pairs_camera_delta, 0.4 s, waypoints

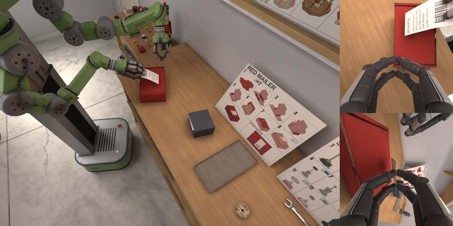R -159 -233 1027, 93 18 33, 38 -54 -75, 0, tips 19 -7 146, 18 6 147, -18 5 147, -18 -7 146. L -50 -345 1111, 5 84 54, -100 6 0, 0, tips 18 6 146, 18 -7 146, -18 -8 146, -18 5 146. Base. Camera 870, -4 -56 -82

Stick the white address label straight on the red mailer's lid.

R: position x=+6 y=+16 z=+22 rotation rx=+0.0 ry=-2.0 rz=+1.4 thumb thumb_x=+0 thumb_y=+6 thumb_z=-3 index index_x=+0 index_y=-7 index_z=-3 middle middle_x=+0 middle_y=-9 middle_z=-4 ring ring_x=+0 ring_y=+7 ring_z=-3 | L: position x=-12 y=+91 z=-37 rotation rx=+15.9 ry=-1.0 rz=+0.0 grip=+1 thumb thumb_x=+0 thumb_y=-3 thumb_z=-1 index index_x=+0 index_y=+4 index_z=-2 middle middle_x=+0 middle_y=+3 middle_z=-2 ring ring_x=+0 ring_y=-4 ring_z=-2 | base forward=+0 left=+0 turn_left=+0.0
